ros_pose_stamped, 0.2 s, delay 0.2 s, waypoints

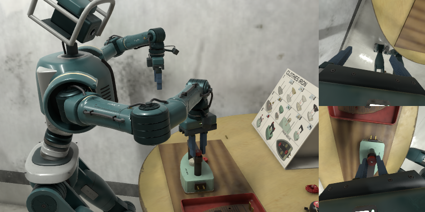R 414 -210 924, 0 0 -100, -94 -33 0, 26. L 340 297 1008, 0 1 -100, 0 -100 -1, 110. Base. Camera 203 -1235 1467, 9 93 -35, 99 -10 -4
right_pose: {position: {x: 0.4140, y: -0.2097, z: 0.9238}, orientation: {x: -0.815, y: 0.579, z: 0.001, w: 0.000}}
right_gripper: {position: 0.0257}
left_pose: {position: {x: 0.3405, y: 0.2970, z: 1.0085}, orientation: {x: -1.000, y: 0.001, z: 0.001, w: 0.003}}
left_gripper: {position: 0.1100}
base: {forward: 0.0000, left: 0.0000, turn_left: 0.000}

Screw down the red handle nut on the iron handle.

right_pose: {position: {x: 0.4139, y: -0.2093, z: 0.9242}, orientation: {x: -0.811, y: 0.585, z: 0.001, w: 0.000}}
right_gripper: {position: 0.0357}
left_pose: {position: {x: 0.3404, y: 0.2970, z: 1.0083}, orientation: {x: -1.000, y: 0.000, z: 0.000, w: 0.000}}
base: {forward: 0.0003, left: 0.0001, turn_left: 0.000}
